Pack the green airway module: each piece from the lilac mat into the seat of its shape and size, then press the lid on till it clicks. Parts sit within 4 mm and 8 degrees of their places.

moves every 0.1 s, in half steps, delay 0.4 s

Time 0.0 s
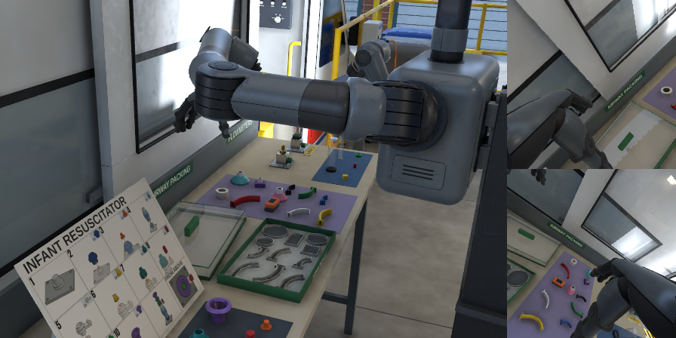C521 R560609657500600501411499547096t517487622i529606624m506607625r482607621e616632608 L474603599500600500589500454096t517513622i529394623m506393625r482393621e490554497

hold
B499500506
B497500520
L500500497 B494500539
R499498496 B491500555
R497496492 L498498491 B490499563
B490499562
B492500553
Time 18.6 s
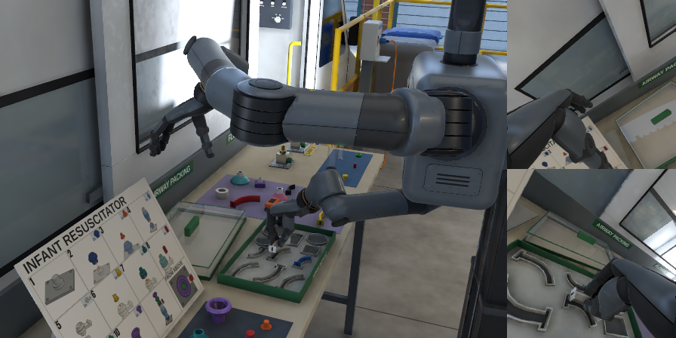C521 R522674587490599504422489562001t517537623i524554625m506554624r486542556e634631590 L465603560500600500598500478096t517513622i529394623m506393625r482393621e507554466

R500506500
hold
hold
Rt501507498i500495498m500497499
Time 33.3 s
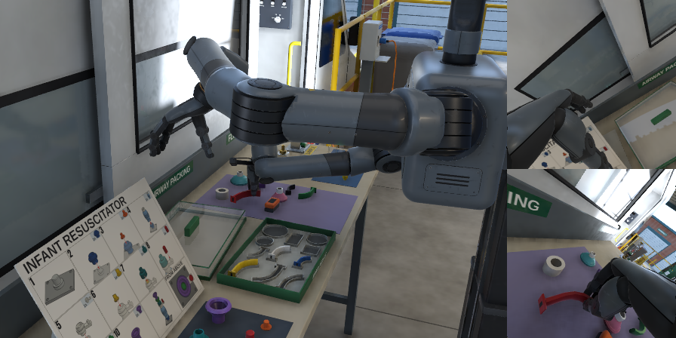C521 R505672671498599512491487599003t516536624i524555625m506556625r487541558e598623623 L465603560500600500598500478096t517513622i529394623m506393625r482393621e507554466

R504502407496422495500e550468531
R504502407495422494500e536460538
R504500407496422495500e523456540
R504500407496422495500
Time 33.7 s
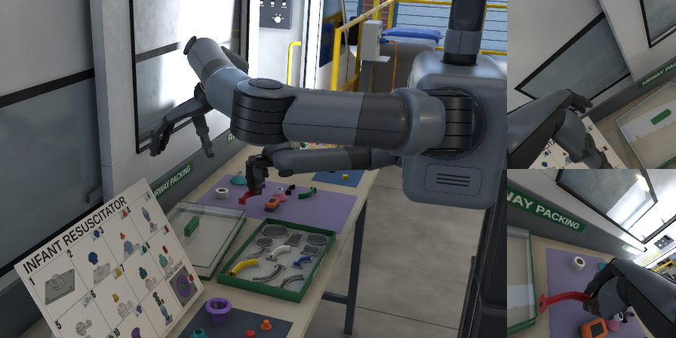C521 R506667655495600507448492585003t516536624i524555625m506556625r487542556e612621627 L465603560500600500598500478096t517513622i529394623m506393625r482393621e507554466

R506500406498422496500
R504500407498424496500
R504500405499422498500
R504500407497422499500
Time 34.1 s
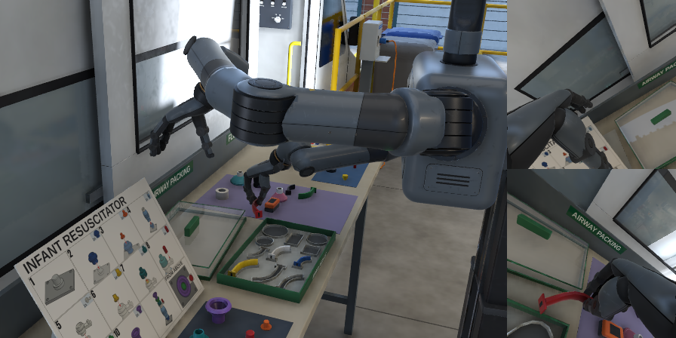C521 R507667635497600503410496543003t516536624i524555625m506556625r486542556e620613634 L465603560500600500598500478096t517513622i529394623m506393625r482393621e507554466

R505500409497422499500
R505498409498424501500
R504498407498424501500
R504500407496422502500
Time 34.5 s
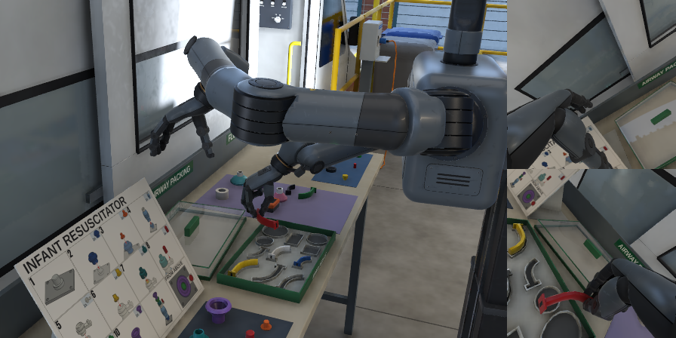C521 R508667614498600502401499487003t516536624i524555625m506556625r486542556e618604643 L465603560500600500598500478096t517513622i529394623m506393625r482393621e507554466

R504500407496422502500
R503498408495422503500
R503498408494422501500
R503498408494422501500
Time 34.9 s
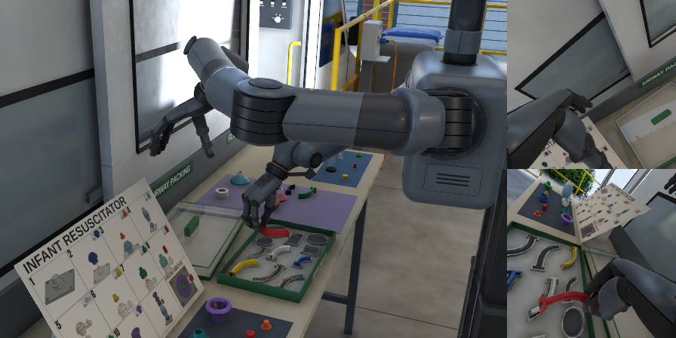C521 R510667594498600500423498436003t516536624i524555625m506556625r486542556e605596648 L465603560500600500598500478096t517513622i529394623m506393625r482393621e507553466

R503498408494424501500
R503502414493430499500
R504510429493442499500
R501518451496460500500
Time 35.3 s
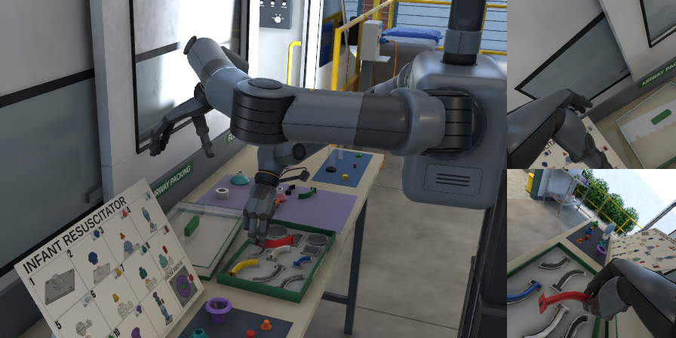C521 R511667574497600496470495405003t516536624i524555625m506556625r486542556e588595646 L465603560500600500598500478096t517513622i529394623m506393625r482393621e507553466

R502524477498480501500
R502520495500494500500
R501510502
hold
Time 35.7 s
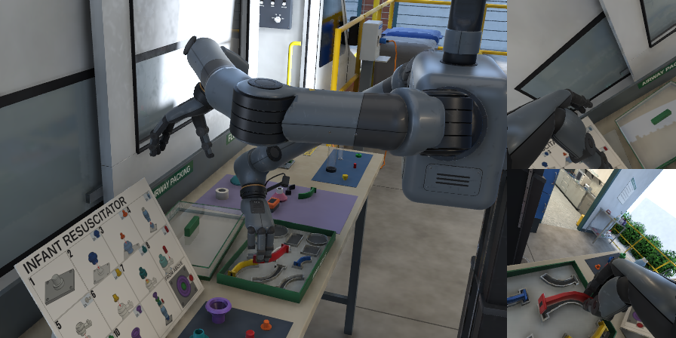C521 R512668556500600490520490403003t516536624i524555625m506556625r486542556e572601635 L465603560500600500598500478096t517513622i529394623m506393625r482393621e507553466

hold
hold
R499500498
hold
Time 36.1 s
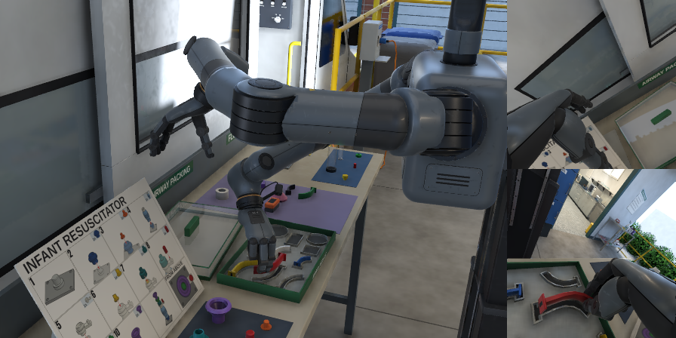C521 R512672553501599490529490405003t516536624i524555625m506556625r486542556e568603631 L465603560500600500598500478096t517513622i529394623m506393625r482393621e507553466

hold
hold
R500508500503498501500
R500516500504498503500
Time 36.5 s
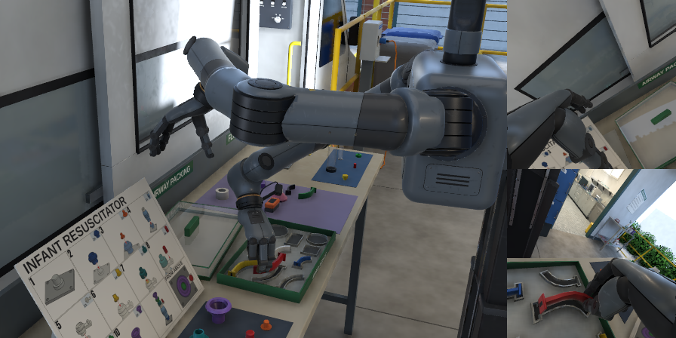C521 R512672553501599490529490405003t516536624i524555625m506556625r486542556e568603631 L465603560500600500598500478096t517513622i529394623m506393625r482393621e507554466

R500518500
R500518500
R500516500
R500512500
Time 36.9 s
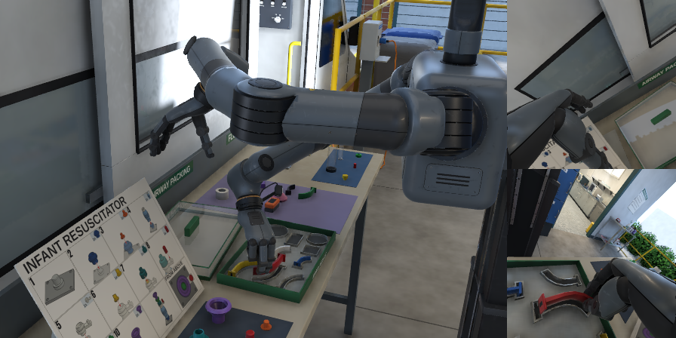C521 R512673553501600491530491405003t516536624i524555625m506556625r486542556e568603631 L465603560500600500598500478096t517513622i529394623m506393625r482393621e507554466

R500506500
hold
hold
Rt502509497i500495498m500496498
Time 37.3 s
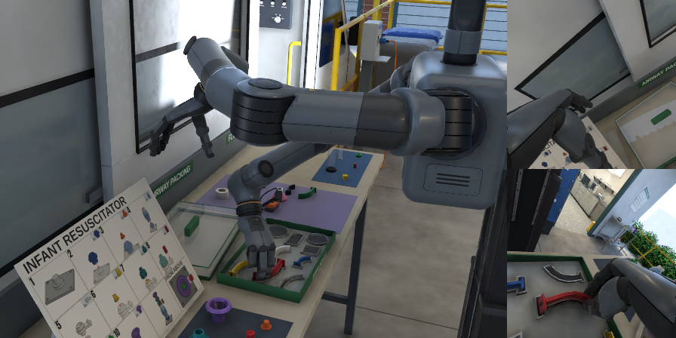C521 R512677553500600491530491405003t516536624i524555625m506556625r486542556e568604630 L465603560500600500598500478096t517513622i529394623m506393625r482393621e507554466

R500502500t499500500i500499500m500499500
Rt500499500i500501500m500501500
Rt500499500i500502500m500502500
Rt500499500i500502500m500503500
Rt500498500i500503500m500503500
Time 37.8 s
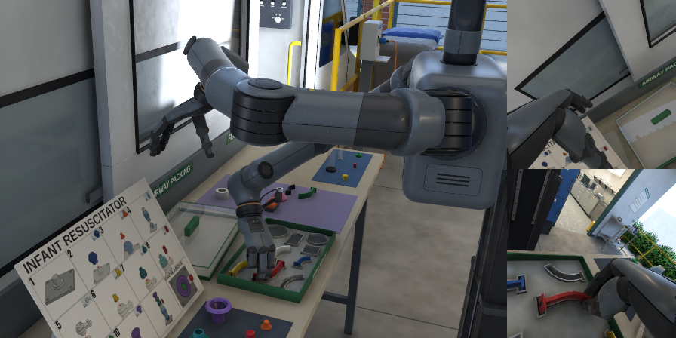C521 R512678553500600491530492405003t516536624i524556625m506556625r486542556e568605629 L465603560500600500598500478096t517513622i529394623m506393625r482393621e507554466

R500496500t500492500i501509500m500508500r500499504
R500490500t501493500r500498506
R500478500m500506500r500498508
R503468505502504499500
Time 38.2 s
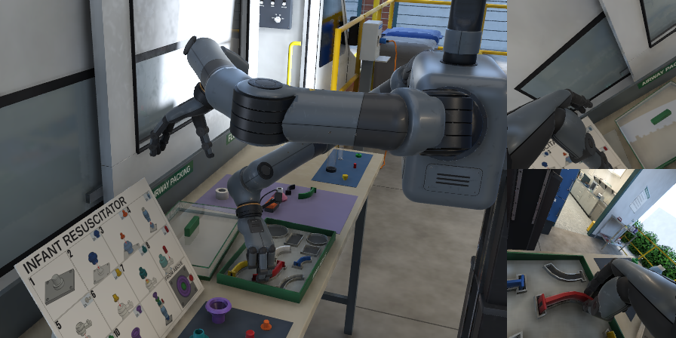C521 R512678553500600491530492405008t516534624i524558625m506558625r486542556e568605629 L465603560500600500598500478096t517513622i529394623m506393625r482393621e507554466

R510474535504524500500r500500504
R519488568510546502500
R528498591512562501500r500500502
R530500601511568499500
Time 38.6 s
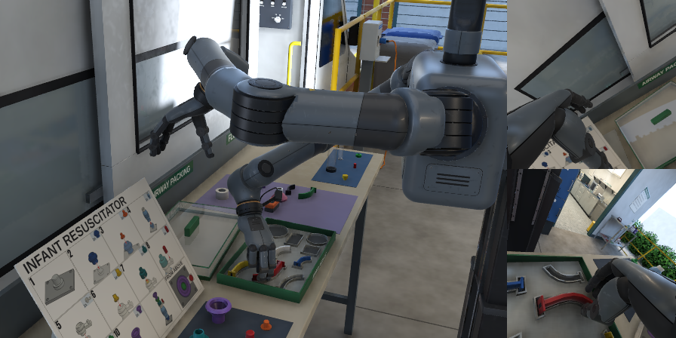C521 R512676553500600491530492405023t517527624i525566625m506566625r487540562e568604630 L465603560500600500598500478096t517513622i529394623m506393625r482393621e507554466

R530500601510568498500
R527500598512568497500
R526500596511568495500
R525500599509570496500
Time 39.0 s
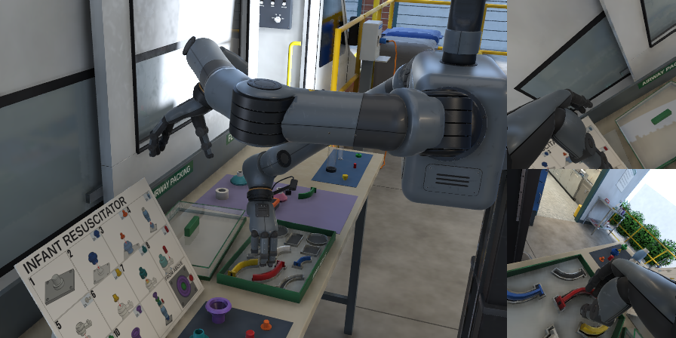C521 R515672566498600498501498400024t517526624i525567625m506567625r487540566e581599641 L465603560500600500598500478096t517513622i529394623m506393625r482393621e507554466

R526502601505570496500
R528502600503568496500
R528500602503568496500
R527500602502570499500
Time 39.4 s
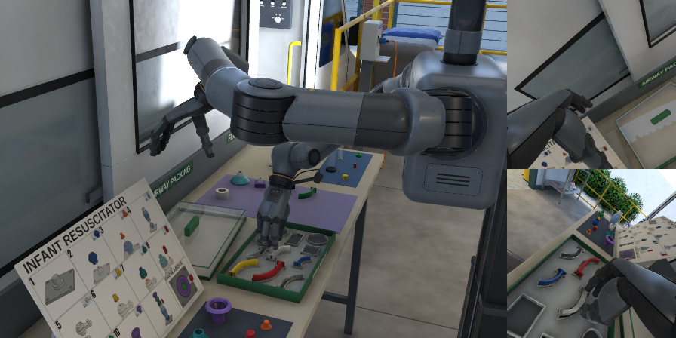C521 R521672588502600506452506412024t517526624i525567625m506567625r487540567e600591650 L465603560500600500598500478096t517513622i529394623m506393625r482393621e507554466

R526502601500570500500
R526502601499570503500
R527500602500570504500
R528502604501570506500
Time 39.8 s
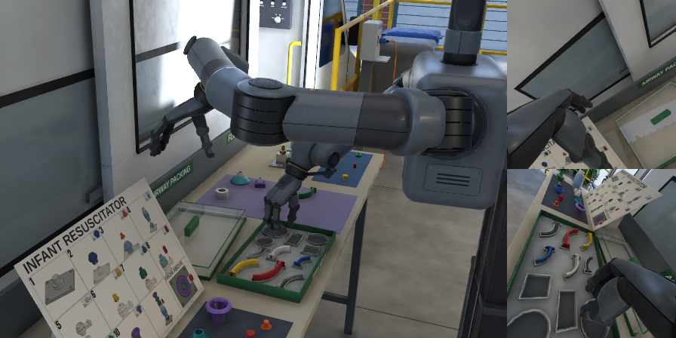C521 R527672610508600506416510447024t517526624i525567625m506567625r487540567e616583652 L465603560500600500598500478096t517513622i529394623m506393625r482393621e507554466

R528502602502570508500
R532502604504570509500
R530500605505570511500
R529500603508570512500
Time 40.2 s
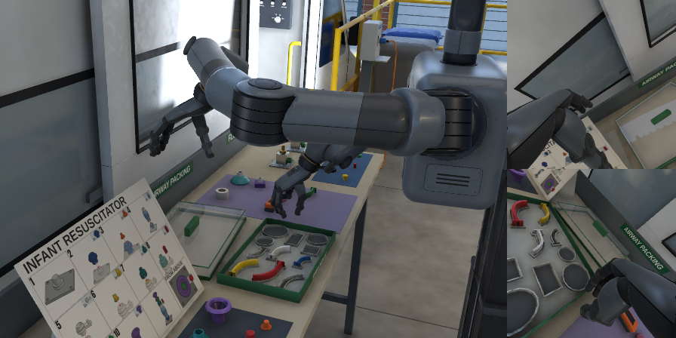C521 R532672631508600501400508496024t517526624i525567625m506567625r487540567e631581650 L465603560500600500598500478096t517513622i529394623m506393625r482393621e507554466

R530502601510570511500
R529504597510570511500
R524504584511560508500
R518506567510548506500e485546474
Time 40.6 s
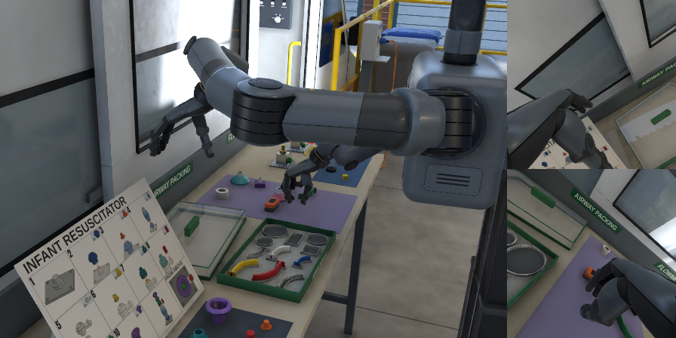C521 R538671653501600500411501545024t517526624i525567625m506567625r487540567e644590641 L465603560500600500598500478096t517513622i529394623m506393625r482393621e507554466

R512510543506534504500
R505514524503520501500
R502512510502508499500
hold
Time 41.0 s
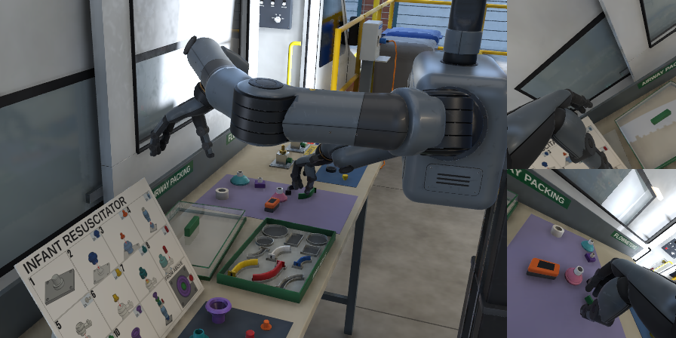C521 R544671674494600507442491581024t517526624i525567625m506567625r487540567e647603630 L465603560500600500598500478096t517513622i529394623m506393625r482393621e507554466

hold
hold
hold
R499516498t500507500i499492500m500495500
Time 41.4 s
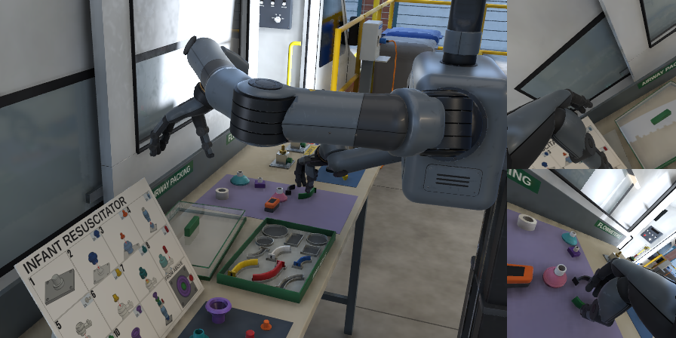C521 R546673681494599511457487589024t517526624i525567625m506567625r487540567e644608628 L465603560500600500598500478096t517513622i529394623m506393625r482393621e507554466

R501530497
R501530497i499492499m500495500
R502522499t500506500i499492499m500494500
Rt500506500i499493500m500495500
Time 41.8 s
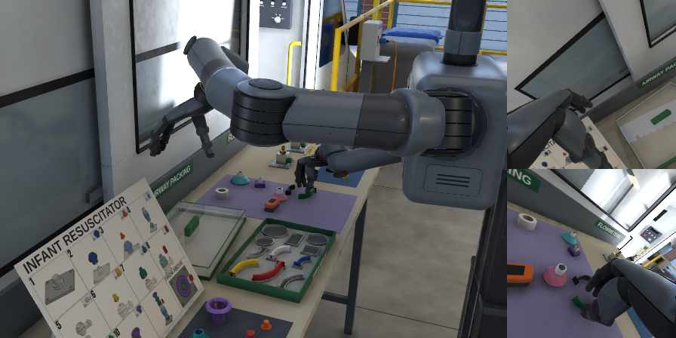C521 R546674681494599512457487589024t517527624i525566625m506567625r487540567e644608628 L465603560500600500598500478096t517513622i529394623m506393625r482393621e507554466

R500504500t500506500i499494500m500494500
Rt500505499i500497499m500498499
R502502499500502500500t501511496i500495497m500496497r500500498
Rt502517493i499493496m500494496r500500497
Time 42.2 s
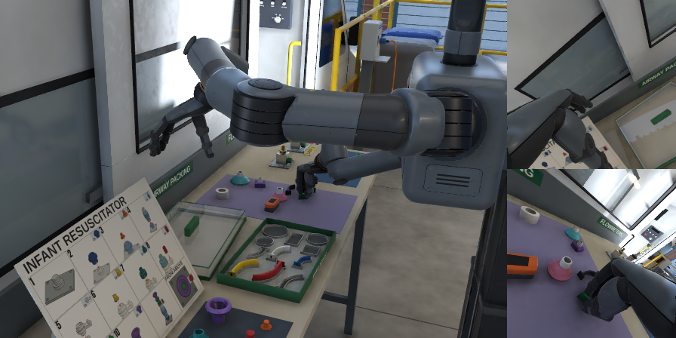C521 R546679681494599512457487589008t517534624i524556625m506560625r487540567e643611626 L465603560500600500598500478096t517513622i529394623m506393625r482393621e507554466

Rt502517493i499491496m500493496
Rt502517494i499490496m500492497r500500497
Ri499489496r500500497
Rr500500497
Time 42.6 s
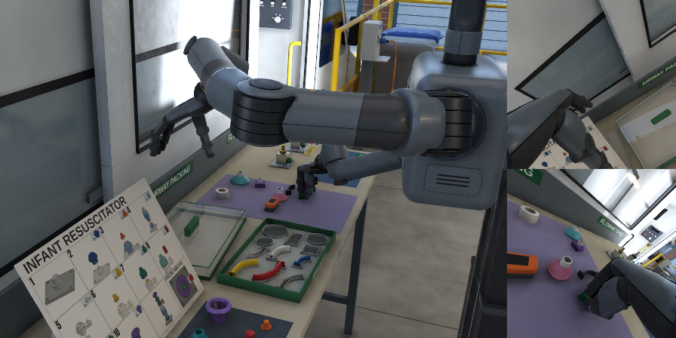C521 R547679681494599512457487590005t517536624i524556625m506558625r487540566e643611626 L465603560500600500598500478096t517513622i529394623m506393625r482393621e507554466

hold
R498492501m500493497r500500497
R498480501
R499464494500496500500
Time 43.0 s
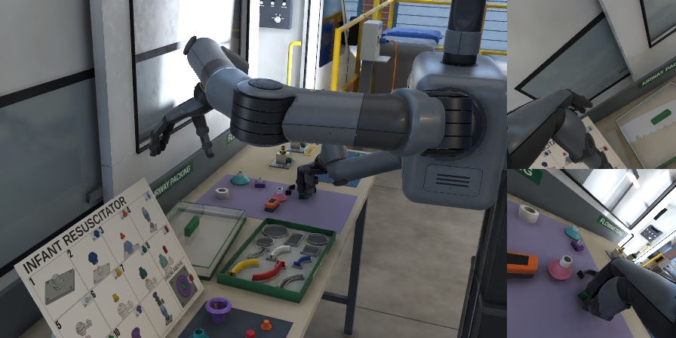C521 R547680681494599512458487590004t517536624i524556625m506558624r487540562e643611626 L465603560500600500598500478096t517513622i529394623m506393625r482393621e507554466

R499448483497488499500r500501498e522464518
R497448461493472494500
R491464431486448489500
R487484407482432486500r500501499
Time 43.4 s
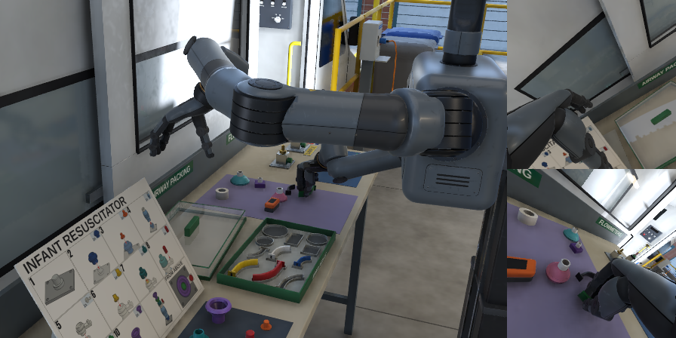C521 R546677681494599512457487589004t517536624i524555625m506557624r487540559e643611626 L465603560500600500598500478096t517513622i529394623m506393625r482393621e507554466

R484494397483426484500e494410558
R484500397487426482500
R485500394489424481500
R484500392491424482500
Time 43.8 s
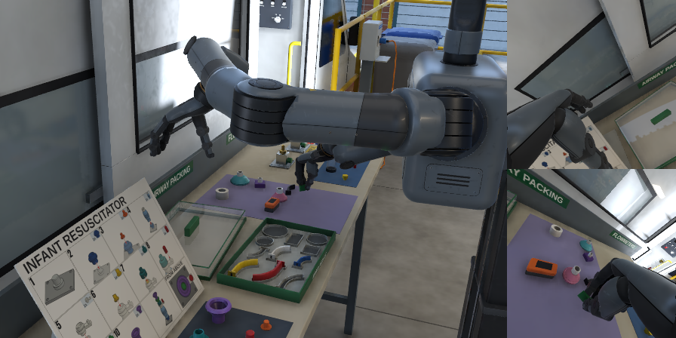C521 R545668670497600504433495574004t517536624i524555625m506557624r487541557e648600631 L465603560500600500598500478096t517513622i529394623m506393625r482393621e507554466

R484500392495424485500
R486500391498424487500
R485500390500422491500
R487500389500422496500
